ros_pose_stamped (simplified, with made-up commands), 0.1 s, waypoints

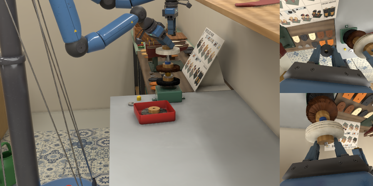R 600 -85 277, 68 17 -71, -24 97 0, 48. L 680 77 308, 0 0 -100, -54 -84 0, 38. Base. Camera -56 -1913 682, 25 91 -32, 96 -28 -4
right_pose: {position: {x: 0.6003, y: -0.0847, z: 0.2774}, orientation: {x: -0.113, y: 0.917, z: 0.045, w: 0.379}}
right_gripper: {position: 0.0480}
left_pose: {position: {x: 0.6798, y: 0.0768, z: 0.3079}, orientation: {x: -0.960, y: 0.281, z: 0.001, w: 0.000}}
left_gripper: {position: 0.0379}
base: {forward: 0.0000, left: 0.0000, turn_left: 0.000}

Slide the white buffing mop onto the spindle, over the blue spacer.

right_pose: {position: {x: 0.6006, y: -0.0847, z: 0.2580}, orientation: {x: -0.113, y: 0.917, z: 0.045, w: 0.379}}
right_gripper: {position: 0.0384}
left_pose: {position: {x: 0.6800, y: 0.0765, z: 0.3077}, orientation: {x: -0.959, y: 0.284, z: -0.001, w: -0.002}}
left_gripper: {position: 0.0285}
base: {forward: -0.0001, left: 0.0001, turn_left: -0.001}
